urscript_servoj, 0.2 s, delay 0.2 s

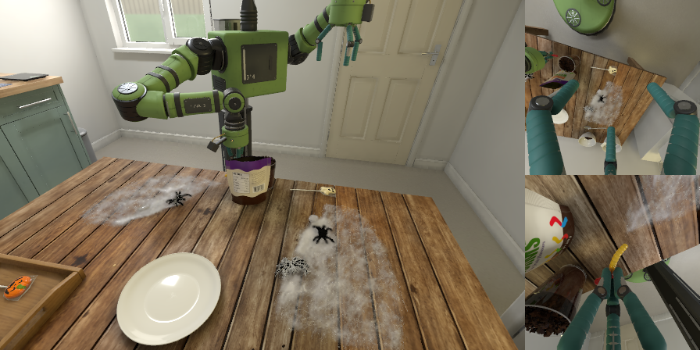R joints 55 63 -73 136 69 -91 -67, 325 -214 815, 0 0 -100, -67 -74 -1, 5. L joints 130 14 -105 73 -52 98 -124, 475 41 1148, 0 0 -100, 0 100 0, 102. Torso joints 678. Camera 1001 -543 1253, -71 46 -53, 53 85 0
servoj([0.9550, 1.0954, -1.2674, 2.3786, 1.1992, -1.5870, -1.1742]) # right
rq_move(242) # right
servoj([2.2669, 0.2364, -1.8372, 1.2680, -0.9055, 1.7027, -2.1565]) # left
rq_move(0) # left
set_torso([0.678])

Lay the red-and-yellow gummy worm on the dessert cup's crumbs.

servoj([1.1372, 0.8926, -1.1561, 2.3537, 1.4297, -1.8037, -0.7895]) # right
rq_move(241) # right
servoj([2.2669, 0.2355, -1.8371, 1.2675, -0.9053, 1.7027, -2.1562]) # left
